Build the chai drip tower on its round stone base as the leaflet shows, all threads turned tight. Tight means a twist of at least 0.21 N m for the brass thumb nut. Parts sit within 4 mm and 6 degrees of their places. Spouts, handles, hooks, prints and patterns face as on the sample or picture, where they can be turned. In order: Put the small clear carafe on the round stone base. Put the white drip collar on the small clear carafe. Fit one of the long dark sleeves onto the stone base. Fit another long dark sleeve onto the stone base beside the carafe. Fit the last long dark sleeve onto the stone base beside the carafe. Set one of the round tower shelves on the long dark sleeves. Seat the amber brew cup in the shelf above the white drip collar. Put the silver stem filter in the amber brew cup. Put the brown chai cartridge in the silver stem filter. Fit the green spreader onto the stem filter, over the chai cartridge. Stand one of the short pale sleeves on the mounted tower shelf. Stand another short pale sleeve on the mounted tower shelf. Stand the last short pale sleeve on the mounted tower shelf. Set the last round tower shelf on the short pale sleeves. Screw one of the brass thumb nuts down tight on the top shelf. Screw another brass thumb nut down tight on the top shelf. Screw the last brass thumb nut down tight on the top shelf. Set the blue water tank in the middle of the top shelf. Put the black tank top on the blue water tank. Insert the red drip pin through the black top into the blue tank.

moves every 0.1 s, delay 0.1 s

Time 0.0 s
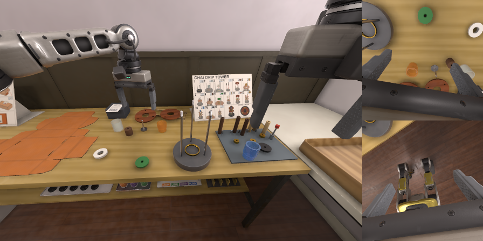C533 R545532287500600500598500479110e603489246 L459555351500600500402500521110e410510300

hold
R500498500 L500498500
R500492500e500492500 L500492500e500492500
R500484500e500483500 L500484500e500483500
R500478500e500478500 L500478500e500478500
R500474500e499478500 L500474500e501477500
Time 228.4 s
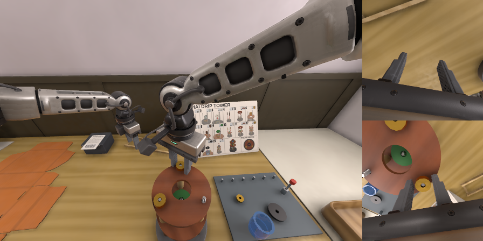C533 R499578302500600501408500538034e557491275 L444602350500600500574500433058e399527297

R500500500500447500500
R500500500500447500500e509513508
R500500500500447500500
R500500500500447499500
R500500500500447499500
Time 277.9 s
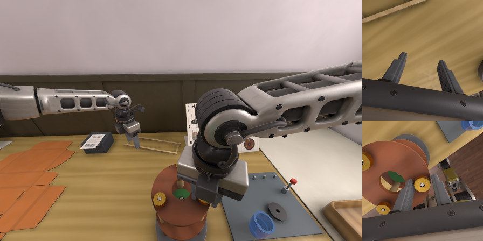C533 R513577282501600500597499474034e583509279 L444601350500600500574500433058e399527297

R500500499500446500500e502511503
R500500500499445500500
R500501500499445499500
R500500500500449499500e500509503
R500500500500468500500
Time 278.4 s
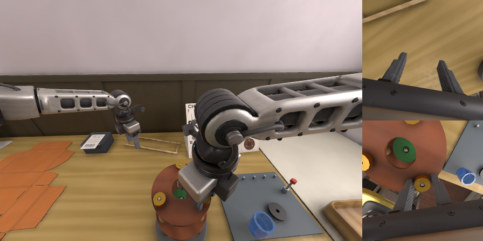C533 R512578281501600500572499570034e584516281 L444601350500600500574500433058e399527297

R500500500500489500500
hold
hold
R500500500500524500483
R500500500500547500500
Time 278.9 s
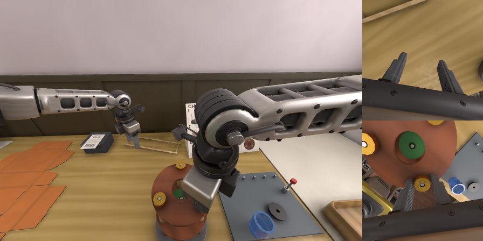C533 R512577281501600501561499579031e584517282 L444601350500600500574500433058e399527297

R500500500501554500500e499488497
R500500500501554501500
R500500500501555501500e498486495
R500500500500555500500
R500500500500555500500
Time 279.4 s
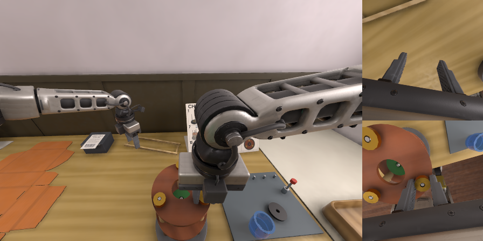C533 R512577281501600501598499478027e583510279 L444601350500600500574500433058e399527297

R501500500501555501500e497485494
R501500500501554501500
R501500500501554500500
R501500500501555500500e495484493
R501500500501555501500
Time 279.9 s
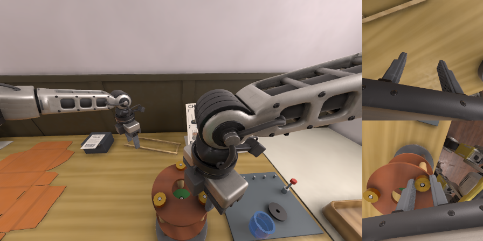C533 R512578281501600500540500409027e581504277 L444601350500600500574500433058e399527297

R501500500501555501500
R501500500501555500500e493482492
R501500500501554500500
R501500500501554500500
R501500499501555500500e489481489
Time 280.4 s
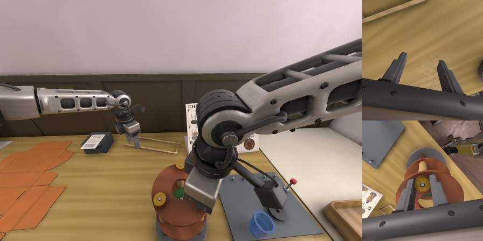C533 R512578282500600500442500419027e579495273 L444601350500600500574500433058e399527297

R501500499501555500500
R501500499501555500500
R501500499500555500500e485481486
R501500499500554500500
R501500499500554500500
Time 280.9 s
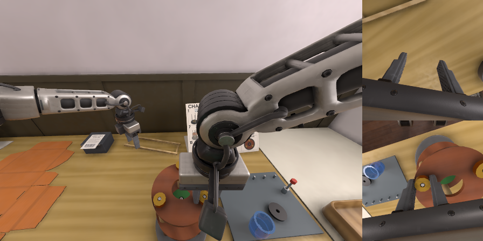C533 R512578282500600501401500510027e572485267 L444601350500600500574500433058e399527297

R501500499500555500500
R500500499500555500500
R500500499500554500500
R500500499501554500500
R500500499501555500500
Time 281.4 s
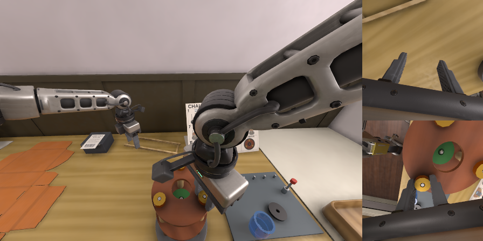C533 R512578282501600500458500591027e562476259 L444601350500600500574500433058e399527297

R500500499501555500500
R500500499501554500500
R500500499501550500500
R500500500501531500500
R500500500501511500500
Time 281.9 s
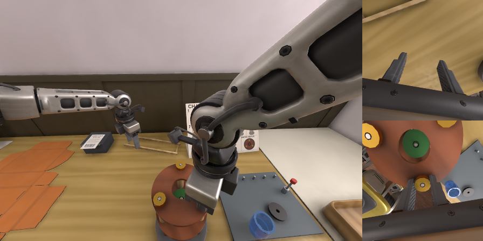C533 R512578281501600500552499586027e549470249 L444601350500600500574500433058e399527297

hold
hold
R500500500500477500510
R500500500500456500507
R501500500500449500500
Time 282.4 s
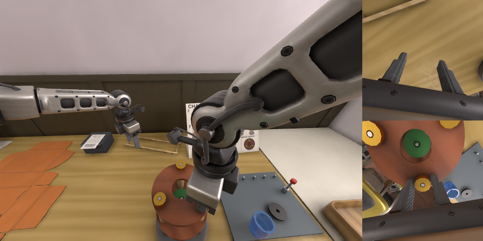C533 R512578281500600500535500594037e550470249 L444601350500600500574500433058e399527297

R500500500500448499500
R500500500500448499500
R500500500500448500500
R500500500500449500500
R500500500500449500500
